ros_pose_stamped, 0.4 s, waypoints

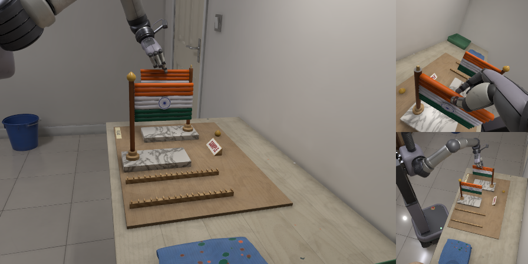R 536 -200 1058, 31 -28 -91, -68 -74 0, 3, tips 12 27 105, 13 47 106, 5 37 60, -9 34 54. Base. Camera -284 -854 1257, 79 49 -37, 54 -84 6
pose: {position: {x: 0.5360, y: -0.1998, z: 1.0578}, orientation: {x: 0.910, y: -0.355, z: 0.201, w: 0.077}}
gripper: {position: 0.0027}
thumb: {thumb_x: 0.0125, thumb_y: 0.0267, thumb_z: 0.1048}
index: {index_x: 0.0133, index_y: 0.0475, index_z: 0.1058}
middle: {middle_x: 0.0054, middle_y: 0.0367, middle_z: 0.0602}
ring: {ring_x: -0.0085, ring_y: 0.0337, ring_z: 0.0538}
base: {forward: 0.0000, left: 0.0000, turn_left: 0.000}

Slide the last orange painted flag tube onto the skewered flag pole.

pose: {position: {x: 0.5371, y: -0.2015, z: 1.0576}, orientation: {x: 0.910, y: -0.355, z: 0.202, w: 0.077}}
gripper: {position: 0.0000}
thumb: {thumb_x: 0.0123, thumb_y: 0.0299, thumb_z: 0.1040}
index: {index_x: 0.0134, index_y: 0.0437, index_z: 0.1048}
middle: {middle_x: 0.0054, middle_y: 0.0367, middle_z: 0.0600}
ring: {ring_x: -0.0085, ring_y: 0.0337, ring_z: 0.0537}
base: {forward: -0.0001, left: 0.0001, turn_left: 0.000}
